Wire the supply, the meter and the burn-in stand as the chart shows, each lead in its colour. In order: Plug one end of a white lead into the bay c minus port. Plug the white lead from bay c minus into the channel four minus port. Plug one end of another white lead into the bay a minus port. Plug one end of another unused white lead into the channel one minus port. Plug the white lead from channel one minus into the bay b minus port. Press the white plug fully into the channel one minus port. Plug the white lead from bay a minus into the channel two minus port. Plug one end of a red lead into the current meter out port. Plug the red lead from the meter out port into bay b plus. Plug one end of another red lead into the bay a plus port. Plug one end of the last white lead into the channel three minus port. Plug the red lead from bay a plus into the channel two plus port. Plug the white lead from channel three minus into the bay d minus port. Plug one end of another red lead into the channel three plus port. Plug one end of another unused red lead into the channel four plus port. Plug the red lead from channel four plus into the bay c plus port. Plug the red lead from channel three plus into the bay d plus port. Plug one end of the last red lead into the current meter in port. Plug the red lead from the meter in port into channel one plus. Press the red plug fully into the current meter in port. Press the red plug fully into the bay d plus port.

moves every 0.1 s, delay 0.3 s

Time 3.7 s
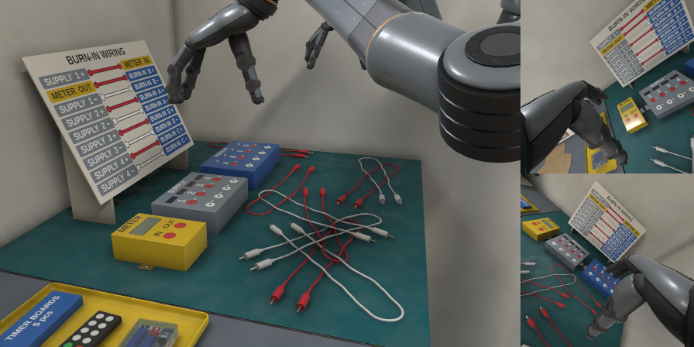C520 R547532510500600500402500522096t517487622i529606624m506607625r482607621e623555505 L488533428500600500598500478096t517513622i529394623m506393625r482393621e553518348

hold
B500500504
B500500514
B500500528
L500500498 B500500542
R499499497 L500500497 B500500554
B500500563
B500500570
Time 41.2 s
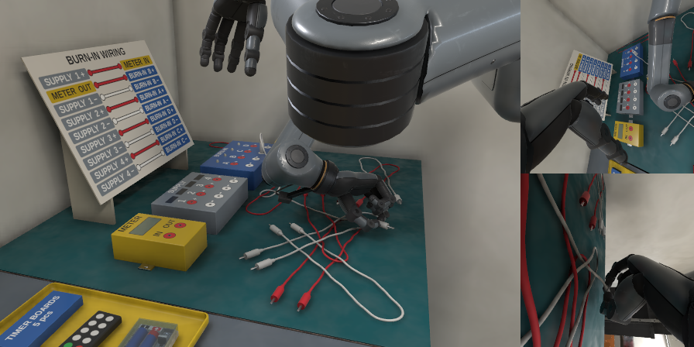C520 R565601450558570458572480567000t517536607i525558608m506544572r487540564e559524514 L495523434484598486538493408096t517513622i529394623m506393625r482393621e520511337

R499498500t501510496i499490495m500500497r500500497
R498495501499500501500t502510495m500500497
R496492502496500503500t502511495i499489494m500500497r500501498
R493491504493501506500t503511495m500500497r500501498
R488491506491501509500
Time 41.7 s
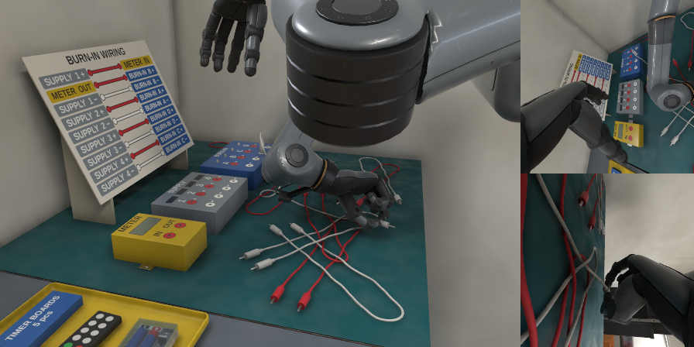C520 R564600450558570458572480567000t516536607i525558609m506544568r487540560e559523514 L495523434484598486538493408096t517513622i529394623m506393625r482393621e520511337

R485491507488500511500m500501498r500501499
R483491508487500512500
R482492508487499513500i499489493r500501499
R481493509488498514500i499488492r500501499
R481493509488498514500i499489493
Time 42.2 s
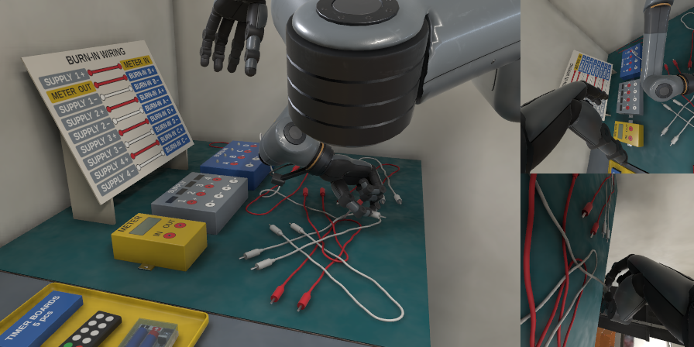C520 R558595453547569446574502567000t516536607i525558609m506545564r487542557e563517523 L495523434484598486538493408096t517513622i529394623m506393625r482393621e520511337

R481492509489497515500t504510495
R481492509490497515500e511486515
R481493509490496515500
R481493510491496516500
R481493510491495516500
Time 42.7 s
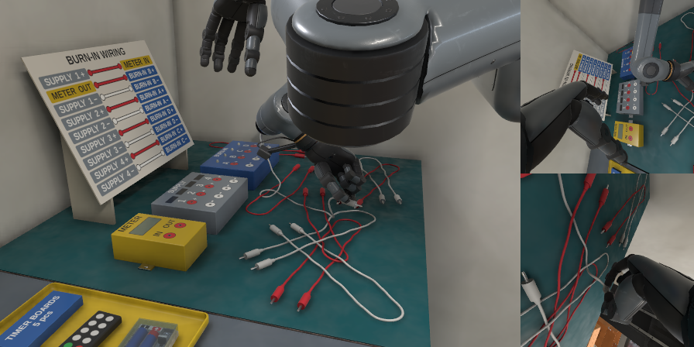C520 R547591457532566432566536566000t516536607i525558609m506545563r486543556e569511532 L495523434484598486538493408096t517513622i529394623m506393625r482393621e520511337

R481493510492494516500
R481493510493494517500
R481494511494494517500
R482494511495494516500
R481494511495494516500
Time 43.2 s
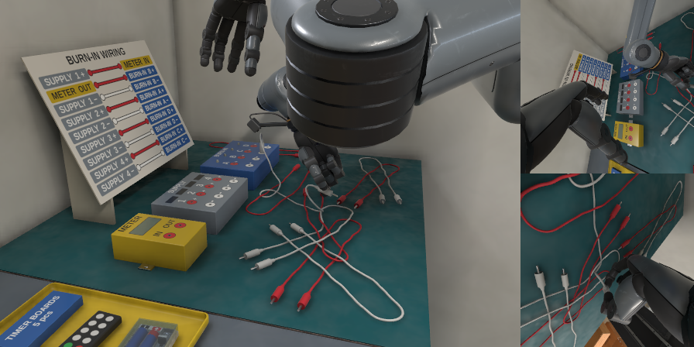C520 R536588462521561423545564563000t516536607i525558609m506545563r486543556e576506538 L495523434484598486538493408096t517513622i529394623m506393625r482393621e520511337

R481494511496493517500
R481495511497493518500
R482495511498493517500
R482495512498493517500
R482495512499492517500
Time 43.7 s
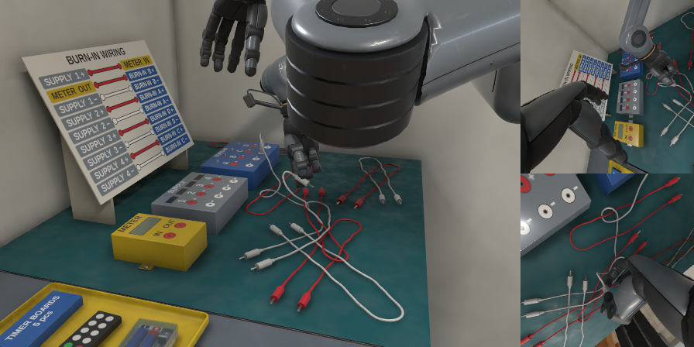C520 R525584467512558419514579559000t516536607i525558609m506545563r486543556e583504542 L495523434484598486538493408096t517513622i529394623m506393625r482393621e520511337

R482495511500492517500t503511495i499487492
R482496512501493517500t503510496i499489493
R482496512502493517500
R482496512502493517500
R483496512503493517500
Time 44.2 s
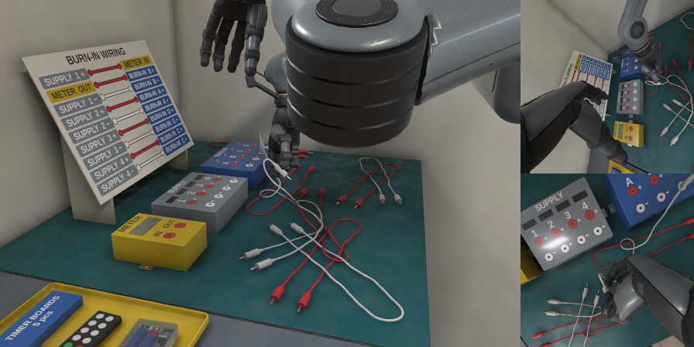C520 R515582473505558419480580556000t516536607i525558609m506545563r486543556e588503545 L495523434484598486538493408096t517513622i529394623m506393625r482393621e520511337

R483496512504493517500t502511494
R484496512504493517500
R484497513505493517500
R484496513505493517500
R484496512506494517500t503512494i499488492
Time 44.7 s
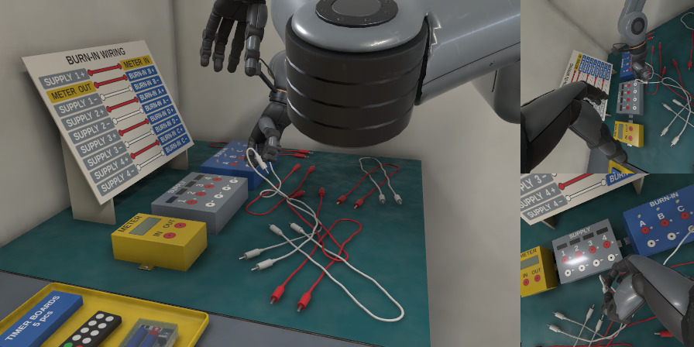C520 R505580480497563422448566555000t516536607i525558609m506545563r486543556e592502546 L495523434484598486538493408096t517513622i529394623m506393625r482393621e520511337

R485496512507494516500t503511495i499489493e503498501
R485496512507494516500t504513494i499487492e502497501
R485497513508495516500t504512494
R487499512508496515500t504514493i499485491
R488501510507496513500t505517491i499483489
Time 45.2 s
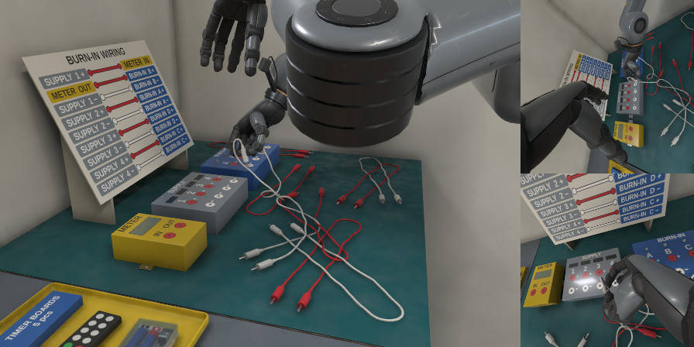C520 R496579487487568428425540552000t515537607i525558609m506545563r486543556e595502547 L495523434484598486538493408096t517513622i529394623m506393625r482393621e520511337

R491506508505497510500t504516491i499484489
R494509506503498506500t505517491i499483489
R498509503502499503500t504513493i499486491m500500499
R499507501t503511495i499488493
R500505500
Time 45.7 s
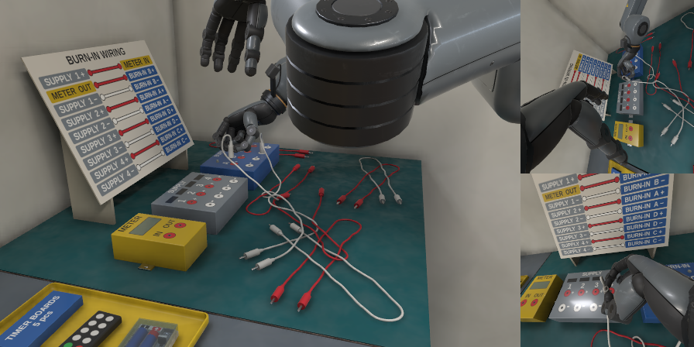C520 R489580492475572435414515549000t515537607i525558610m506545563r486543556e594504546 L495523434484598486538493408096t517513622i529394623m506393625r482393621e520511337

Rm500500501
hold
hold
R501501499
R503505496499500498500
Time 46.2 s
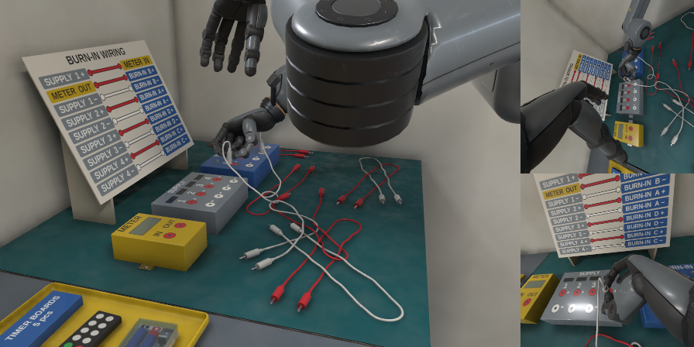C520 R489583493475572436414513549000t515537607i525558610m506545563r486543556e594506546 L495523434484598486538493408096t517513622i529394623m506393625r482393621e520511337

R504507495499500497500t503510495i499489493
R504508496499500498500i499490494
R504508496499500498500
R503509496
R502507498500500499500
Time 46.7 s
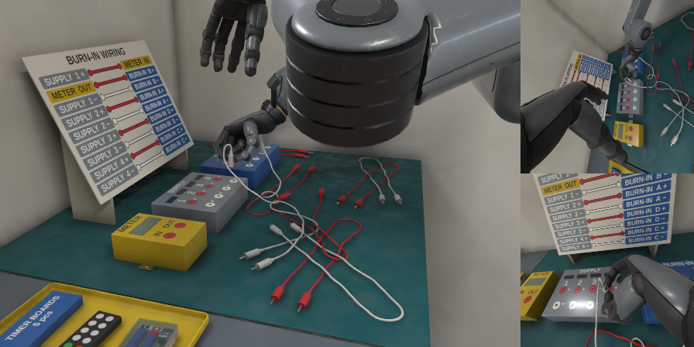C520 R490585491476572435414516549000t515537607i525558610m506545563r486543556e594507546 L495523434484598486538493408096t517513622i529394623m506393625r482393621e520511337

R501505500
R500504500
R500504500
R500503500
R500503500
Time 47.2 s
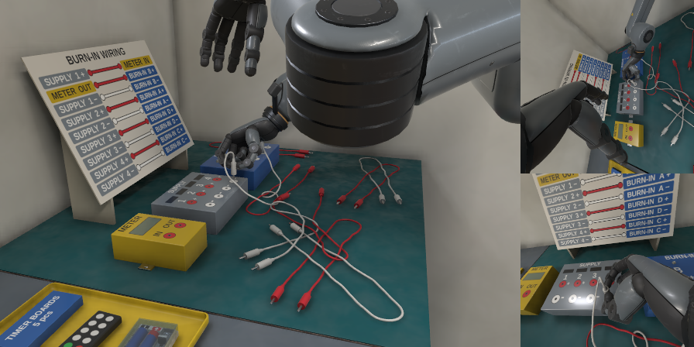C520 R491589490478572434414518548000t515537607i525558610m506545563r486543556e593509545 L495523434484598486538493408096t517513622i529394623m506393625r482393621e520511337

R500504500
R500504500i499489493
Rt503512494i499487492
Rt504514493i499486491
R501503500t504516492i499484490
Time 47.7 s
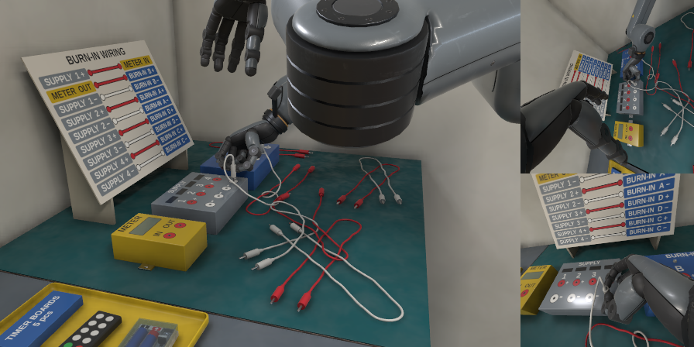C520 R491590490478572434414518548000t516536607i525558610m506545563r486543556e593509545 L495523434484598486538493408096t517513622i529394623m506393625r482393621e520511337

Rt505518490i499483488
Rt505520489i499481487
hold
hold
R500504501
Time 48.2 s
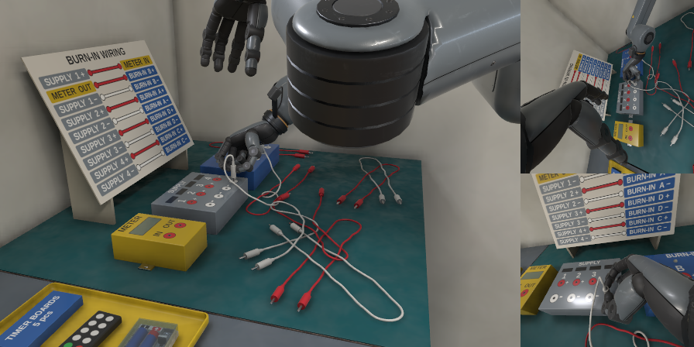C520 R491590490478572434414517548000t515537607i525558610m506545563r486543556e593509545 L495523434484598486538493408096t517513622i529394623m506393625r482393621e520511337

R500505501499500499500
R501506501
R501507501
R501509500
R500509500
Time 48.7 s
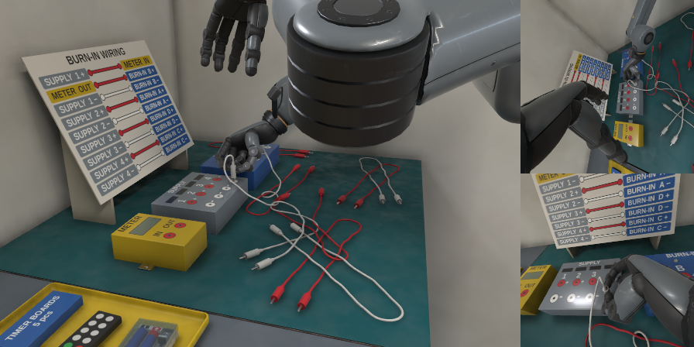C520 R491590490478571434414518548000t515537607i525558610m506545563r486543556e592509545 L495523434484598486538493408096t517513622i529394623m506393625r482393621e520511337

R501510501
R501511501
hold
hold
hold
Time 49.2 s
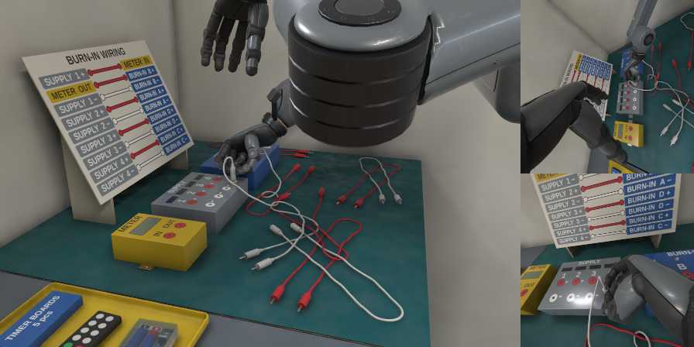C520 R491592490477571433414518548000t516537607i525558610m506545563r486543556e592510544 L496523434484598486538493408096t517513622i529394623m506393625r482393621e520511337

hold
R502503501504500500500t503510495i499490494
R503499500508500501500t500499500i500499500
R502496500512500499500i500501500
R501492500514500496500t500498500i500502500
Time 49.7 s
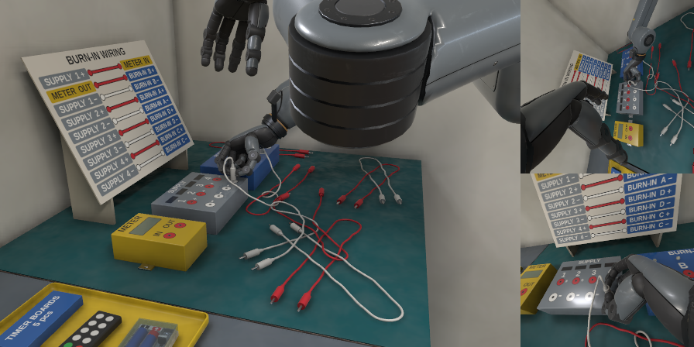C520 R491592489478572435414517548000t515537607i525557610m506545563r486543556e592511544 L495523434484598486538493408096t517513622i529394623m506393625r482393621e520511337

R500490499515500495500t500498500i500502500
R500489499516500495500
R500490499516500495500
R499492499515500495500t501499500i500501499m500499504r500499504
R499492499515500495500t502499500m500498507r500499505
